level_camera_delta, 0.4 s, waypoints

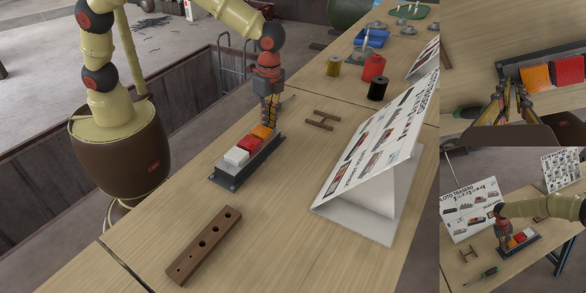R 111 561 765, 0 100 0, -77 0 -63, 8. Base. Camera 628, -5 65 76, 100 8 0

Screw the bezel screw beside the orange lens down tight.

R507500502500601500497 B500500500
